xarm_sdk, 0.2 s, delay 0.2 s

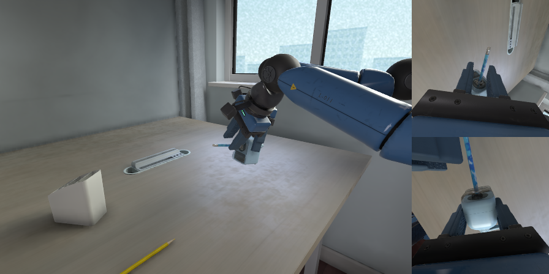R 577 51 128, 9 31 -95, 97 -24 1, 56. L 567 141 165, 62 -10 -78, 73 -28 62, 28. Camera 195 600 355, 69 -66 -29, -70 -72 -1
right.set_servo_cartesian([576.6, 50.8, 127.8, 179.3, -18.9, 76.3])
right.set_gripper_position(507)
left.set_servo_cartesian([567.1, 140.9, 164.7, 141.7, -5.8, 73.6])
left.set_gripper_position(257)

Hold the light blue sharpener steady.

right.set_servo_cartesian([627.1, 88.5, 153.4, 188.9, -14.6, 49.2])
right.set_gripper_position(421)
left.set_servo_cartesian([540.8, 69.3, 165.6, 127.1, -22.9, 72.8])
